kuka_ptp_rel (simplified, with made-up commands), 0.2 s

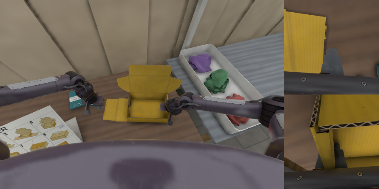R joints 51 45 -98 98 -33 -47 122, 442 -162 805, 40 -1 -91, 2 100 0, 9. L joints 67 54 -103 92 -57 -12 124, 423 280 835, 0 -4 -100, 2 100 -4, 0. Torso joints 843. Base. Head 0 60. Camera 116 2 1538, 50 0 -86, 0 -100 0

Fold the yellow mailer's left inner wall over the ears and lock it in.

R: GRIP(6.5)
